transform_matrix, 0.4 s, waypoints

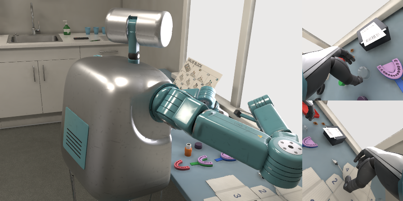R 450 -309 164, 0 0 -100, 100 0 0, 35, tips 15 12 111, 15 82 112, 6 44 74. L 548 -5 81, 0 0 -100, -100 -10 0, 57, tips 15 -11 124, 24 -83 125, 6 -83 125. Base. Camera -468 -840 716, 56 75 -36, 81 -58 3
right matrix: 0.000 1.000 -0.004 0.450 1.000 0.000 0.002 -0.309 0.002 -0.004 -1.000 0.164; gripper: 0.035; thumb: 0.015 0.012 0.111; index: 0.015 0.082 0.112; middle: 0.006 0.044 0.074
left matrix: 0.098 -0.995 0.000 0.548 -0.995 -0.098 0.002 -0.005 -0.002 0.000 -1.000 0.081; gripper: 0.057; thumb: 0.015 -0.011 0.124; index: 0.024 -0.083 0.125; middle: 0.006 -0.083 0.125
base: 0.000 0.000 0.000

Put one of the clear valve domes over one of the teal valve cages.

right matrix: -0.002 1.000 -0.004 0.450 1.000 0.002 0.003 -0.309 0.003 -0.004 -1.000 0.164; thumb: 0.015 0.013 0.111; middle: 0.006 0.044 0.073
left matrix: 0.092 -0.996 -0.001 0.548 -0.996 -0.092 -0.005 -0.006 0.004 0.002 -1.000 0.048
